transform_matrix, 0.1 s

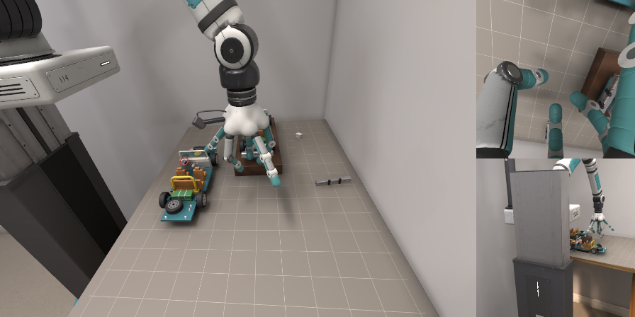R 561 -112 104, 0 0 -100, 71 70 0, 40, tips 0 -28 146, 111 -36 131, 17 22 147, -17 23 146, -113 -36 129. Base. Camera 571 -560 406, -6 84 -55, 99 0 -11
matrix: -0.705 0.710 -0.003 0.561 0.710 0.705 0.000 -0.112 0.002 -0.002 -1.000 0.104; gripper: 0.040; thumb: 0.000 -0.028 0.146; index: 0.111 -0.036 0.131; middle: 0.017 0.022 0.147; ring: -0.017 0.023 0.146; little: -0.113 -0.036 0.129
base: 0.000 0.000 0.000

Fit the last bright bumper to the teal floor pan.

matrix: -0.505 0.863 0.003 0.616 0.863 0.505 0.001 -0.109 -0.001 0.004 -1.000 0.099; thumb: 0.000 -0.027 0.146; index: 0.113 -0.037 0.129; middle: 0.016 0.022 0.147; ring: -0.016 0.022 0.146
